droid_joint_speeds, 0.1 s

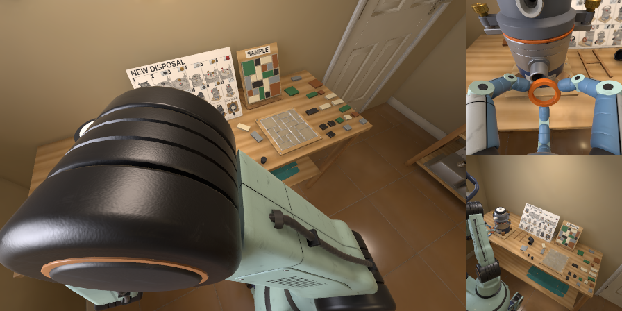R joints -67 30 124 -103 67 -84, 346 370 117, 90 -2 -43, -25 -85 -47, 47, tips 0 -31 132, 27 16 132, -27 16 133. Torso joints 180. Base. Camera 42 180 637, 50 -23 -83, -42 -91 0

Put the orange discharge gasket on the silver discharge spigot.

[0.01, 0.01, 0.01, -0.04, 0.01, -0.01, 0.68, 0.000, 0.000, 0.000, 0.000, 0.000, 0.000, 0.000, 0.000, 0.000, 0.000, 0.000, 0.000, 0.00]
